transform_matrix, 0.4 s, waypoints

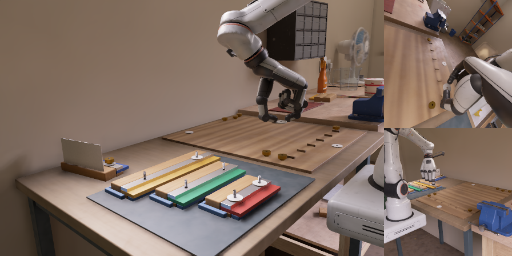R 385 37 103, -1 -2 -100, -64 -77 2, 10, tips 25 44 155, 25 88 157, 9 64 89, -14 61 80, -31 59 73. Camera -38 858 317, 67 -71 -24, -73 -68 -4
matrix: 0.772 -0.636 -0.005 0.385 -0.636 -0.772 -0.020 0.037 0.009 0.018 -1.000 0.103; gripper: 0.010; thumb: 0.025 0.044 0.155; index: 0.025 0.088 0.157; middle: 0.009 0.064 0.089; ring: -0.014 0.061 0.080; little: -0.031 0.059 0.073

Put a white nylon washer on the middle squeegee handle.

matrix: 0.935 -0.355 -0.008 0.402 -0.355 -0.935 0.002 0.188 -0.008 0.001 -1.000 0.102; gripper: 0.000; thumb: 0.025 0.051 0.152; index: 0.026 0.082 0.154; ring: -0.014 0.061 0.079; little: -0.030 0.059 0.073
